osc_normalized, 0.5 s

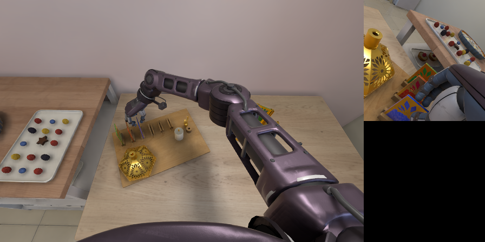R 472 177 106, -3 5 -100, -39 92 6, 15, tips 13 25 105, 20 53 105, 5 53 106, -8 34 55, -18 33 50. Base. Head 0 56. Camera 123 -1 630, 56 0 -83, 0 -100 0

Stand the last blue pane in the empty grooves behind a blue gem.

[0.001, -0.003, -0.021, 0.001, 0.002, -0.007, 1.00, 0.001, 0.046, 0.001, 0.001, -0.048, 0.001, 0.000, -0.049, -0.002, 0.000, 0.000, 0.000, 0.000, 0.000, 0.000, 0.000, 0.000, 0.000, 0.000, 0.000]
